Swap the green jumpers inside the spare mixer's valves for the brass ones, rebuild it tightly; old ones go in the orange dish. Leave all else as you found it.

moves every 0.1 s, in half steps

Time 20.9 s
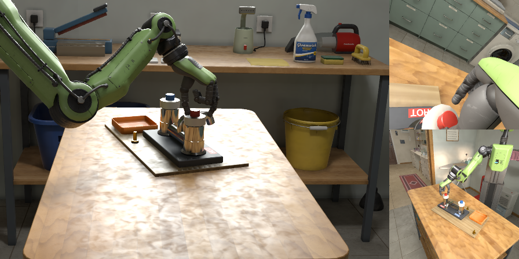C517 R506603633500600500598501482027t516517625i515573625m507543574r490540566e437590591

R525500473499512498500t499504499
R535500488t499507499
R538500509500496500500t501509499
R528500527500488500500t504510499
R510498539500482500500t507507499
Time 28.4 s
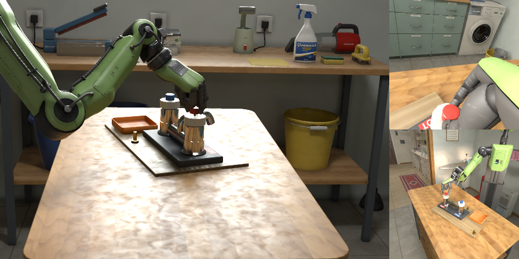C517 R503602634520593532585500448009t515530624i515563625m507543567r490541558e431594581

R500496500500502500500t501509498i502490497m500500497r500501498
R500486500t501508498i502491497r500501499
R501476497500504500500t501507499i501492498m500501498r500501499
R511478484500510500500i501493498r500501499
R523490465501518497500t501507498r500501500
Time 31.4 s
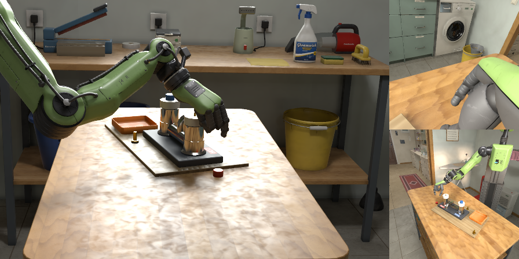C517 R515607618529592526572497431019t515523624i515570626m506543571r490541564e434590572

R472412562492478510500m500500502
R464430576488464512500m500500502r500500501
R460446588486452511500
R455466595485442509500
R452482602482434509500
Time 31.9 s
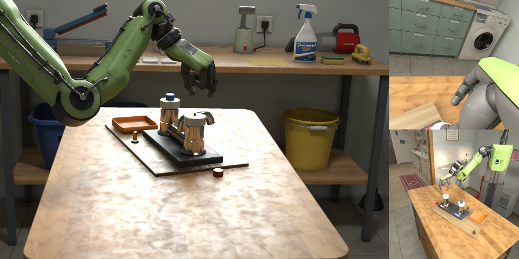C517 R505590637512597522592498460019t515523624i515570626m506543574r490540566e438589591

R450498606481430507500
R450508606480428505500
R450520606480426503500
R449526604480426498500
R454530594484432496500
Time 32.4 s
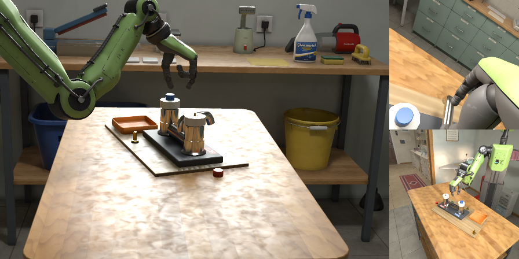C517 R492593663499600507597499524019t515523624i515570626m506543574r490540566e431593612

R461528578486444497500
R474520549492464498500
R489508521
R498502504
hold
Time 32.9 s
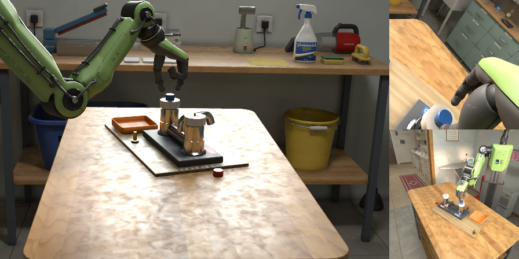C517 R486597674500600500587500550019t515523624i515570626m506543574r490540566e426594620

hold
R499506498509514504500
R501512497522534510500
R501518495531546512500
R502520492534548510500t500501500i500498500
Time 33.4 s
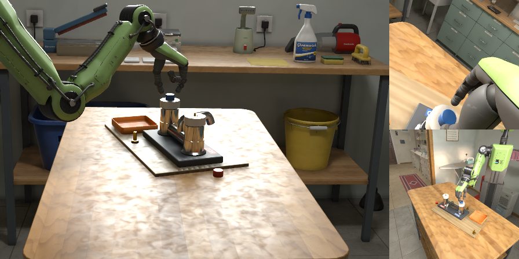C517 R486599674496599513595500531019t515523624i515570626m506543574r490540566e424596617

R499518491537546508500t500504500i500494500
R498516492538542505500t500504500
R497510495525528503500t500504500i500494500
Rt500504500i500499499
R500502500500500500500i500499499
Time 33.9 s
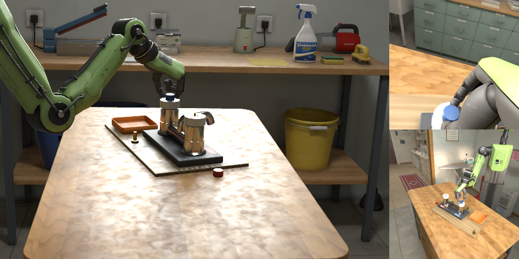C517 R486602673499592538600500503012t516528624i515566626m506543574r490540566e420601610

Rt500504500
R500500500496496500500t500504499i501493499
R501498502493492500500t501513496i502484496m500500497r500500498
R500498504482482497500t502521493i504476492r500500497
R501498506470466497500t502522492i504476491m500500497
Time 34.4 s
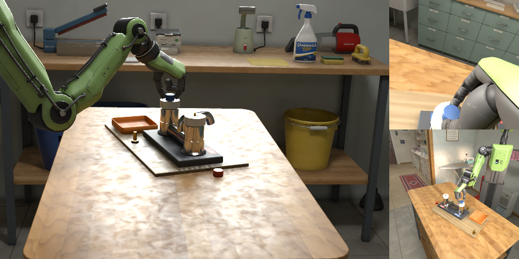C517 R486603673497595532600500510008t516531624i516564625m506543572r490540564e421600611

R501496509463456492500t502523492i504476491m500500497r500500497
R499496510462448488500t500523492m500500497r500500497
R496498509463444485500m500500497
R495498510465440481500m500500497r500501497
R492500510468440478500
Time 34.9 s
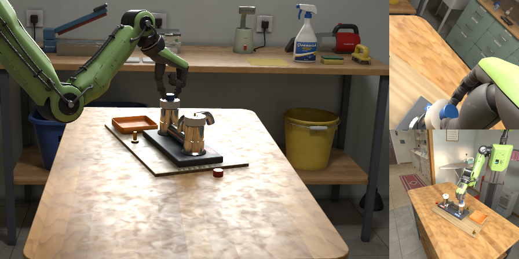C517 R486603673502600498585500553008t517531624i519563625m506543567r490541560e424596618

R491500508468440475500m500500497r500501497
R491500505472442473500
R490502504475444471500t505523492m500501497r500501498
R492502502484460477500
R496500500491482489500
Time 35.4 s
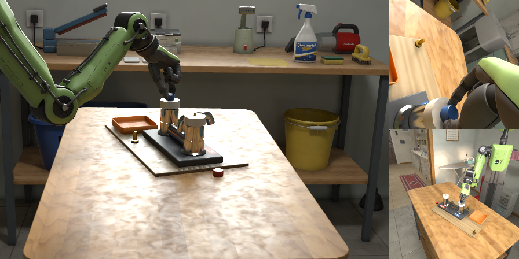C517 R486602674530594483551500586008t514531624i519563625m506544563r490542556e419598619

R498500501t506523491m500501499r500501499
hold
Rt505522492i500478491
R498500501502504503500t503510497i500491497
R500500500504510507500t499500500i501500500m500499500r500499501
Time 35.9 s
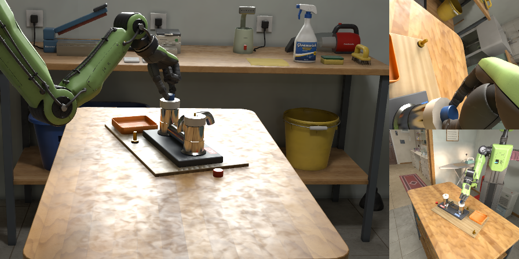C517 R486603674531594483549500587010t515530624i516563625m506545562r490543555e419598619

R502498499506514510500t500499500i503502500
R502500499507518512500t500498500i501503500
R502500499510522513500t501497500i501503500
R503498498511526514500t501491500i500509500m500499504r500499503
R505498497511528514500t501493500i498508500m500499507r500499505
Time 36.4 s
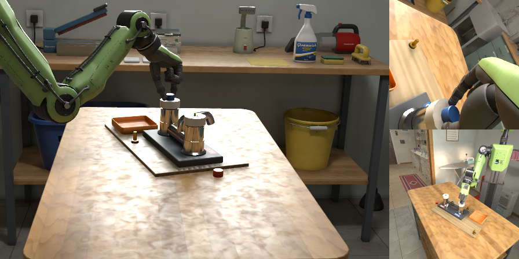C517 R486603674518597485564500577016t514525624i519568626m506544563r490542557e421597620

R505500497513528513500i497506500m500500509r500499505
R503500498515528512500i497501500m500500506r500499506
R503498498515530512500m500500505r500499505
R503498498515530512500i499499500
R503500498516530511500
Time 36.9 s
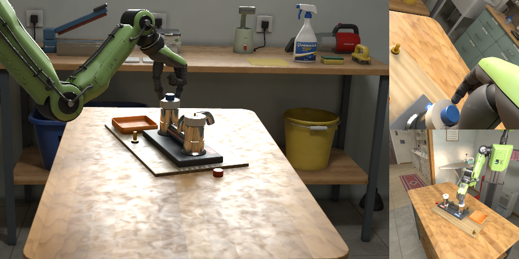C517 R486602674504600495581500558023t515520624i516573626m506543574r490540565e424596619

R508500502511522507500
R517502508
R528500504500506500500
R533502492500510500500
R535500492500510500500t499504500
